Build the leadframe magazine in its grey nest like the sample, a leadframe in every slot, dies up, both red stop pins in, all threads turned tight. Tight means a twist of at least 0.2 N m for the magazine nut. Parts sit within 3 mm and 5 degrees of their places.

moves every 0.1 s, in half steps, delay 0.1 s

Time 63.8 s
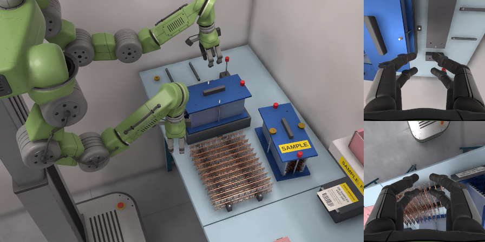C550 R486781460500600499499501600021t518482647i518518646m482518646r482482647e421745428 L520760552512599502465502594031t519523646i518476647m482477647r482523646e442726534

L405528556497484515500
L407538555498486510500
L411548553499488507500
L414554552500486504500
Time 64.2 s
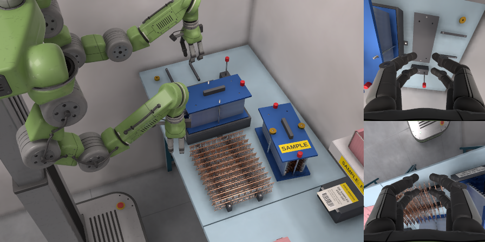C550 R486781460500600499499501600021t518482647i518518646m482518646r482482647e421745428 L501766564502600500455501590030t519523646i518477647m482477647r482523646e432729538

L416556551501486502500
L417556548501486502500
L417556548501488502500
L417556548501488502500
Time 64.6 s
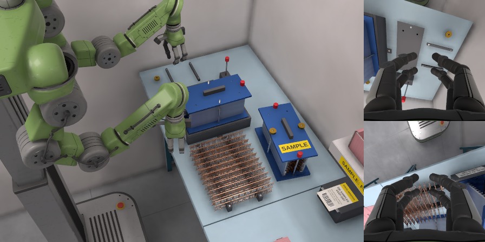C550 R486781460500600499499501600021t518482647i518518646m482518646r482482647e421745428 L483777574501600500447501585030t519523646i518477647m482477647r482523646e419739539

L418554547500488500500
L422550545500488500500
L436540538501490502500
L455530526501492502500
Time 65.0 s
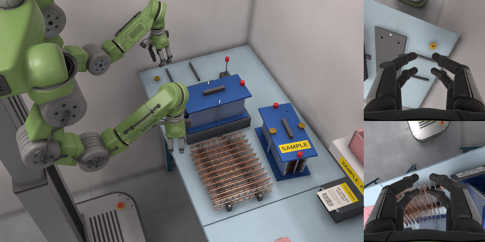C550 R486781460500600499499501600021t518482647i518518646m482518646r482482647e422745428 L467788584501600500440501580030t519523646i518477647m482477647r482523646e408747538

L477514512
L492504502
hold
hold
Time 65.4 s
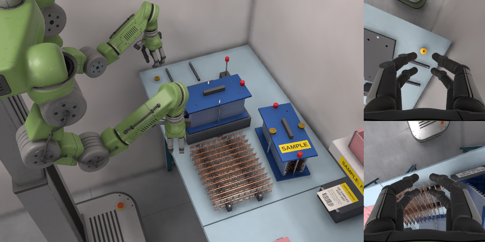C550 R486781460500600499499501600021t518482647i518518646m482518646r482482647e422745428 L461793588500600500437500578030t519523646i518477647m482477647r482523646e405749538

hold
hold
R495498496
hold
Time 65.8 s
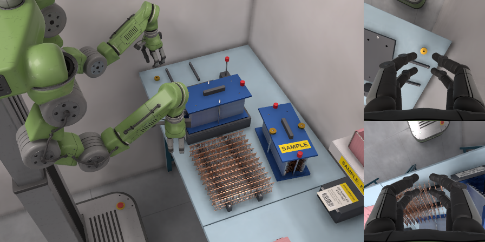C550 R486781460500600499498501600021t518482647i518518646m482518646r482482647e422745428 L461792588500600500437500578030t519523646i518477647m482477647r482523646e405749538

R496500497
hold
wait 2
R497510499e500510500 L498508496e500510500
R497526499e500526500 L498524496e500526500
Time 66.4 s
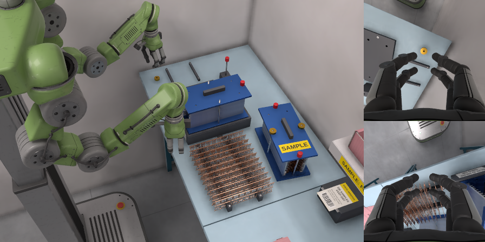C550 R486781460500600499499501600021t518482647i518518646m482518646r482482647e421745428 L461792588500600500437500578030t519523646i518477647m482477647r482523646e405749538

R499540498e501542502 L497542499e500540500
R499546498e503548501 L498546501e501546502
R499544498e500546500 L499544498e501546502
R499532498e500534500 L499530498e501536502
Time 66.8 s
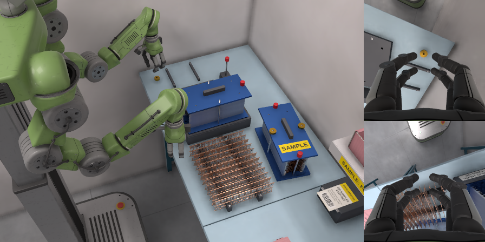C550 R486789460500600499499501600021t518482647i518518646m482518646r482482647e421753428 L461800588500600500437500578030t519523646i518477647m482477647r482523646e405756538

R499514498 L499514498
hold
hold
hold
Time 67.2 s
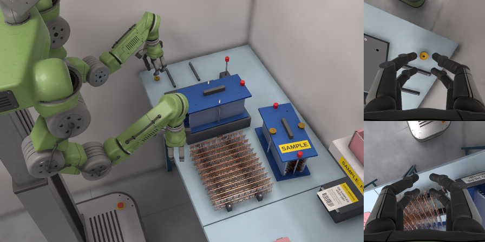C550 R486793460500600499499501600021t518482647i518518646m482518646r482482647e421757428 L461804588500600500437500578030t519523646i518477647m482477647r482523646e405761538

hold
L502512499t500498500i500503500m500503500r500498500
L505524502t500496500i500504500m500504500r500496500
L504520500t500499500i500501500m500501500r500499500
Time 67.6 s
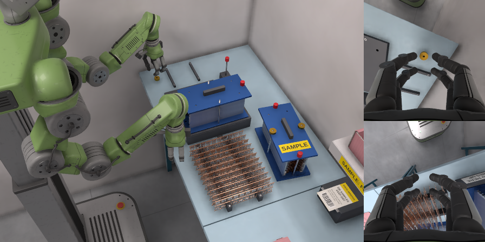C550 R486793460500600499499501600021t518482647i518518646m482518646r482482647e421757428 L461805588500600500437500578029t519523646i518477647m482478647r482523646e405761538

Lt500496499i500507498m500507498r500494499
Lt500499500i500502500m500501500r500499500
Lt500496499i500505499m500506499r500495499
L497500499t500492497i500511496m500511496r500489496
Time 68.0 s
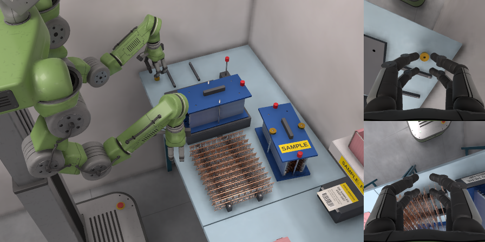C550 R486793460500600499499501600021t518482647i518518646m482518646r482482647e421757428 L462808588500600500437500578020t519519646i518483646m482483646r482518646e405762538

L498512501t500499500i500502500m500503500r500498500
L498526501t500502501i500496501m500496501r500503501
L497534499
L497534499
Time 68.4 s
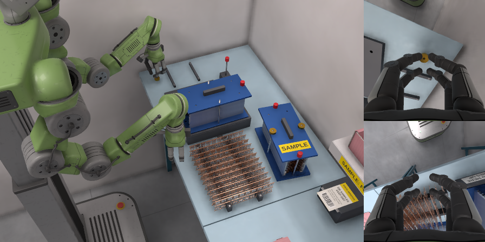C550 R486793460500600499499501600021t518482647i518518646m482518646r482482647e421757428 L462811588500600500437500578013t519516645i518486645m482487645r482514645e405763538

L499530498i500498501r500502501
L499522498
L499512498
hold
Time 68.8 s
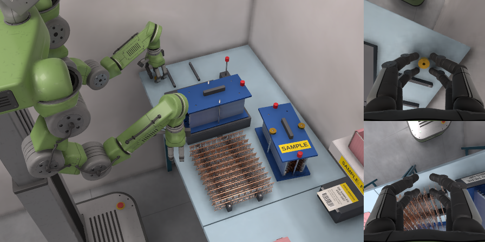C550 R486793460500600499499501600021t518482647i518518646m482518646r482482647e421757428 L462817588500600500437500578020t519518646i518481647m482482646r482519646e405765538

hold
hold
Lt500496500i500505500m500504500r500495500
hold
Lt500496500i500505500m500504500r500495500
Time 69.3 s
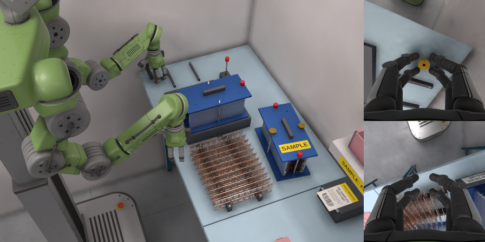C550 R486793460500600499499501600021t518482647i518518646m482518646r482482647e421757428 L462818588500600500437500578017t519516646i518483647m482483646r482517647e404765538

Lt500496500i500506500m500504500r500495500
Lt500496500i500505500m500504500r500495500
Lt500496500i500506500m500504500r500495500
Lt500496501i500506500m500504501r500495500
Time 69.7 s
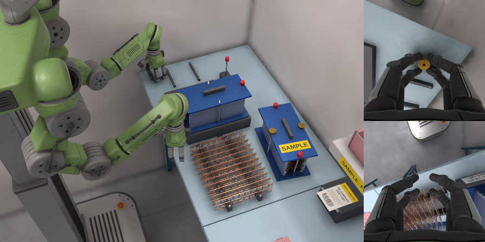C550 R486793460500600499499501600021t518482647i518518646m482518646r482482647e421757428 L462818588500600500437500578006t519511646i518489647m482488646r482511647e404765538

Lt500496501i500506500m500504501r500495500
Lt500496500m500505500r500495500
Lt500498499i500503499m500503499r500498499
Lt500494497i500509496m500508496r500492496
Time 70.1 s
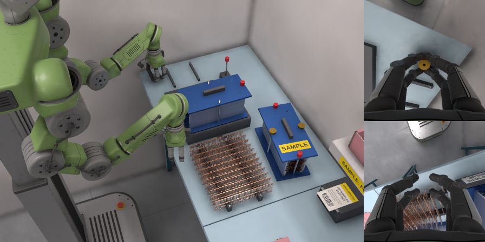C550 R486793460500600499499501600021t518482647i518518646m482518646r482482647e421757428 L462818588500600500437500578000t519507647i518494647m482492647r482507647e404765538

Lt500491496i500514494m500513494r500488494
Lr500488495
Lt500491496i500513494
L497494499
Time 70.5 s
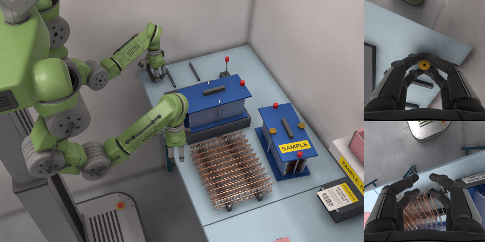C550 R486793460500600499499501600021t518482647i518518646m482518646r482482647e421757428 L462818588500600500437500578000t519507647i518495647m482494646r482505646e404765538

L497484499r500488495
L499470498t500491496
L499456498i500514493m500512494r500488494
L499438498
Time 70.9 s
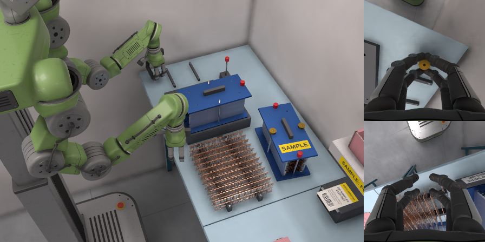C550 R486793460500600499499501600021t518482647i518518646m482518646r482482647e421757428 L462814588500600500437500578000t519506647i518495647m482494646r482505646e405765538

L499424498t500490496m500513494r500487494
L499424498
L499440498
L499464498
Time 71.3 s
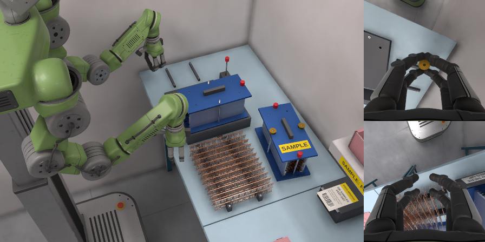C550 R486793460500600499499501600021t518482647i518518646m482518646r482482647e421757428 L462799588501600500437500578000t519506647i518495647m482494646r482505646e406760539

L497484499t500490495i500515493
hold
hold
hold
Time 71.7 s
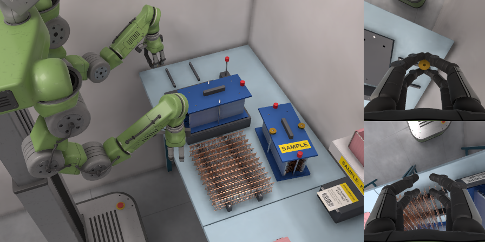C550 R486793460500600499499501600021t518482647i518518646m482518646r482482647e421757428 L462796588500600500437500578000t519506647i518495647m482494646r482505646e406757539

L512478496501492502500
L525452492500484500500
L539426489500476500500
L549410486500470500500
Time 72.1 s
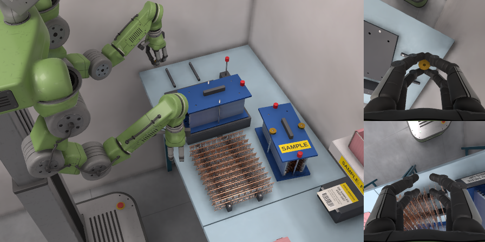C550 R486793460500600499499501600021t518482647i518518646m482518646r482482647e421757428 L465790588500600500431500573000t519506647i518495647m482494646r482505646e409754540

L555400485500468500500
L555402480500466500500
L557414461500460500500
L557432441500456500500
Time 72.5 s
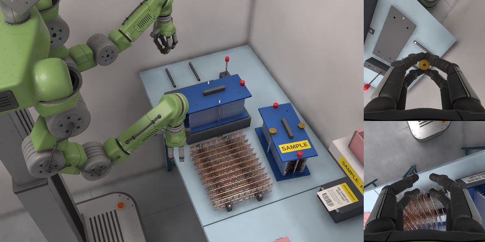C550 R486793460500600499499501600021t518482647i518518646m482518646r482482647e421757428 L477771584499600500416499554000t519506647i518495647m482494646r482505646e417738543

L558458420500454500500
Re503502501 L557478407499452498500e525472466
L558490400499452498500e526484464
Re503502501 L562494402500452500500e533486467
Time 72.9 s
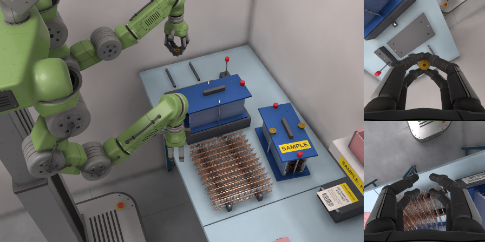C550 R486793460500600499498501600021t518482647i518518646m482518646r482482647e421757428 L489763568500600500403500523000t519506647i518495647m482494646r482505646e423728538

L567500409500452500500e543492471
L576506416499450498500e551492473
L578510421499450498500e557490475
L577510426499454498500e560490476
